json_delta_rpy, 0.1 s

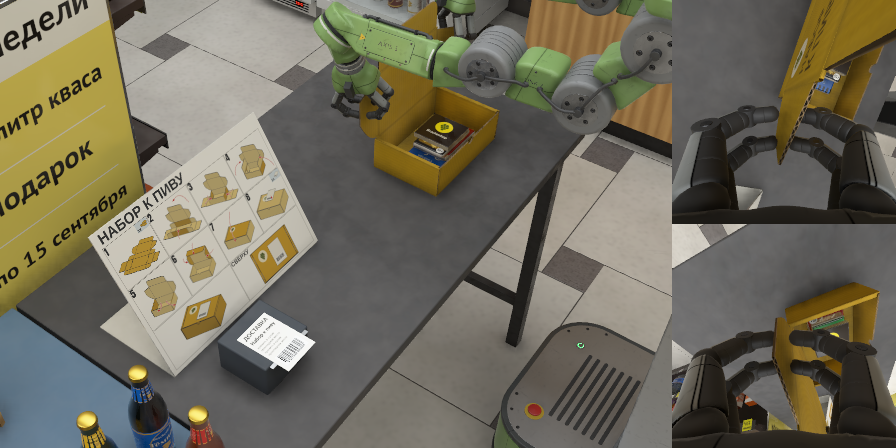R 638 -131 171, 1 20 -98, -94 33 6, 11, tips 18 -14 130, 18 13 131, -18 14 131, -18 -13 131. L 637 180 172, -5 -33 -94, -94 -31 16, 11, tips 18 14 131, 18 -13 130, -18 -14 131, -18 13 130. Base. Camera -211 1406 1298, 43 -57 -70, -80 -61 0

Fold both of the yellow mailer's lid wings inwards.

{"right": {"position": {"x": -4.3, "y": 0.8, "z": 0.0}, "rotation": {"roll": -0.2, "pitch": 0.7, "yaw": -6.0}}, "left": {"position": {"x": -4.4, "y": -0.9, "z": 0.0}, "rotation": {"roll": 1.5, "pitch": 0.5, "yaw": 6.1}, "grip": 0.08}}
